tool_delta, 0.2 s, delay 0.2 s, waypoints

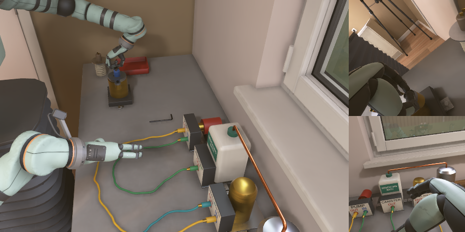R -127 505 505, 21 62 76, 97 -2 -25, 81, tips 13 -10 103, 18 89 104, 3 90 105. L -247 640 1108, 0 100 0, 92 0 39, 0, tips 18 -32 89, 16 -48 91, 5 -37 60. Base. Camera 751, 1 63 78, 100 -1 0

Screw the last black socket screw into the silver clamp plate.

R499501499500500500500 L496499500500500500506t496507502i499496500m500500501 B500500500
